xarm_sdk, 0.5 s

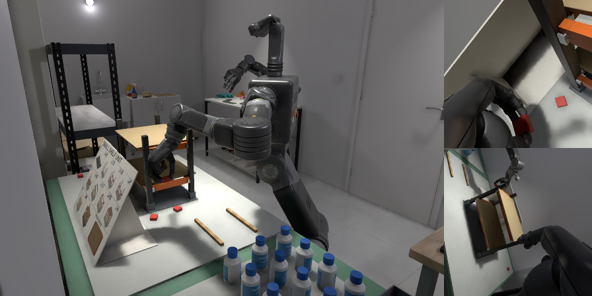R 301 -373 409, 46 29 -84, -6 95 30, 96, tips 15 -12 123, 23 106 124, 7 106 125, -10 40 66, -21 39 59. L 282 426 195, -14 -8 -99, -80 -58 16, 22, tips 15 -26 124, 23 -63 125, 6 -63 125, -10 -42 56, -22 -42 51. Base. Camera -205 1264 598, 30 -90 -30, -95 -32 0
right.set_servo_cartesian([301.1, -372.6, 408.6, 160.3, 27.3, 174.5])
right.set_gripper_position(850)
right.move_thumb(14.8, -12.4, 122.9)
right.move_index(23.4, 105.7, 124.3)
right.move_middle(6.6, 106.1, 125.1)
right.move_ring(-10.0, 40.2, 65.7)
right.move_little(-21.2, 38.7, 59.3)
left.set_servo_cartesian([282.0, 426.4, 194.9, 170.8, 0.9, -54.5])
left.set_gripper_position(192)
left.move_thumb(14.9, -26.2, 124.3)
left.move_index(23.4, -62.8, 125.2)
left.move_middle(5.9, -62.9, 125.1)
left.move_ring(-10.3, -42.2, 56.3)
left.move_little(-21.9, -41.6, 51.1)
base.move(0.0, 0.0, 0.0)

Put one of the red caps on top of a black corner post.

right.set_servo_cartesian([301.1, -372.6, 409.5, 160.2, 27.4, 174.5])
right.move_thumb(15.6, -12.4, 122.8)
right.move_index(23.3, 105.8, 124.4)
right.move_middle(6.6, 106.3, 125.1)
right.move_ring(-10.1, 40.3, 65.9)
right.move_little(-21.0, 38.6, 59.1)
left.set_servo_cartesian([317.9, 331.1, 276.2, 166.9, 2.0, -48.0])
left.set_gripper_position(61)
left.move_thumb(15.7, -37.1, 121.9)
left.move_index(22.6, -56.9, 123.5)
left.move_middle(6.0, -58.8, 123.6)
left.move_ring(-10.5, -42.4, 56.2)
left.move_little(-21.2, -40.8, 51.6)
base.move(0.0, -0.1, 0.0)
